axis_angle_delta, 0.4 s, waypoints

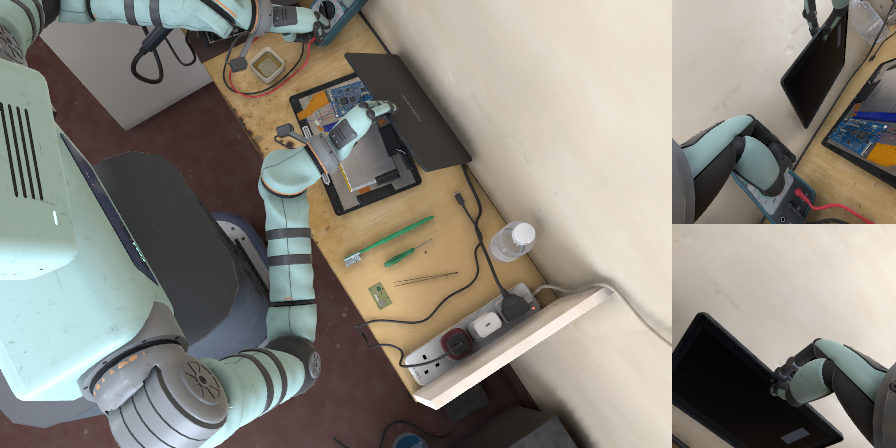R 509 4 159, 85 0 -53, 53 0 85, 0, tips 12 32 104, 21 41 105, 5 42 104. L 497 198 85, 38 -17 -91, -83 38 -41, 0, tips 18 -37 68, 15 -40 105, 5 -37 62. Base. Camera 226 -293 1242, 10 16 -98, 85 -53 0

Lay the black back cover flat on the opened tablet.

right position: -5.7 2.8 -2.9; rotation: 0.27 0.23 -0.93 10.2; thumb: 0.6 3.1 -1.7; index: -0.6 -1.5 -0.7; middle: -0.1 -1.3 -0.9
left position: 0.0 0.0 0.0; rotation: -0.89 0.46 0.00 0.1; thumb: 0.0 0.0 0.0; index: 0.0 0.0 0.0; middle: 0.0 0.0 0.0
base: 0.0 0.0 0.0
